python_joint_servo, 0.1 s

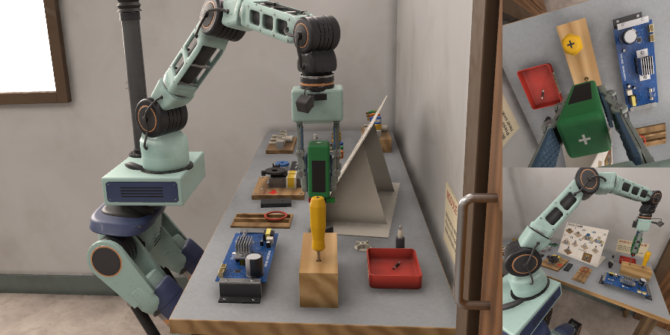R joints 30 41 -24 61 16 81 -143, 471 -413 204, 0 0 -100, -100 -2 0, 41. Torso joints 284. Base. Camera 523 -1532 556, -16 95 -28, 99 15 -5
arm.servo_j([0.528, 0.717, -0.426, 1.073, 0.279, 1.406, -2.499])
arm.gripper.move(0.041)
torso.move(0.284)
base.move(0.000, 0.000, 0.000)

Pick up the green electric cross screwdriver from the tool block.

arm.servo_j([0.541, 0.694, -0.428, 1.013, 0.270, 1.486, -2.478])
arm.gripper.move(0.032)
